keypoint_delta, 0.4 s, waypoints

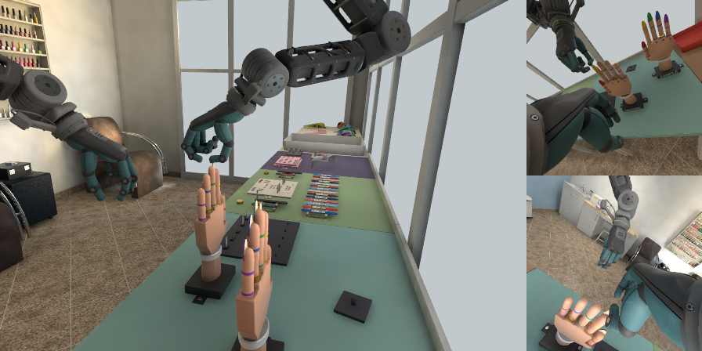R -116 163 633, -7 100 -3, -98 -6 20, 5, tips 17 33 105, 18 63 108, 6 43 74, -10 40 66. L -307 221 598, 2 100 1, -98 2 -21, 24, tips 15 -27 124, 24 -67 125, 6 -67 125, -10 -40 66. Camera 425, 1 28 96, 100 -2 0

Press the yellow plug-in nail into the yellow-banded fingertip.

R507510500504501499496500501t500498502i500500500m500500499r500500500 L500500500496500499505500501t500500500i501500500m500499500r500500500
